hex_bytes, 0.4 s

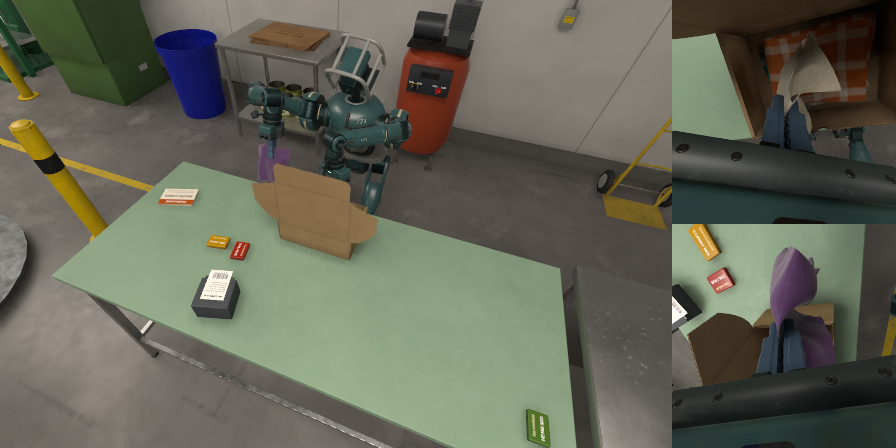R -227 758 1046, -9 96 -26, 34 28 90, 3. L 14 820 890, 3 99 -17, -69 14 71, 3. Base. Camera 1857, 2 74 68, 100 -2 0

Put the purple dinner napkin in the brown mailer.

84F82F7F5800800800FFF7D975E8A77FF772558F51800800800
